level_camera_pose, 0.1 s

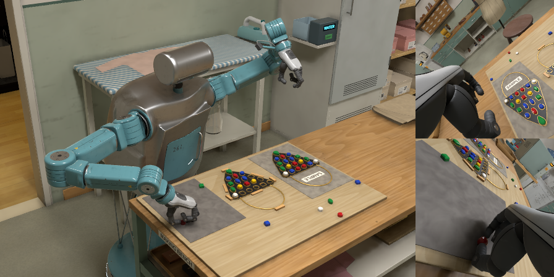R -66 1007 1332, 0 100 0, 95 0 31, 6, tips 18 31 106, 18 59 107, 7 43 73. L 316 726 1816, 0 100 -1, -65 0 76, 21, tips 16 -22 107, 17 -72 108, 6 -44 74. Base. Camera 1842, 0 46 89, 100 -1 0
R484752583500600500595500531006t500500500i500500500m500500500 L579682704500600499435500576021t500500500i500500500m500500500 B500500500

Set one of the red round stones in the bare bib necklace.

R485747584500600500596500527000t500505498i501494497m500500497 Li499500500m500500499
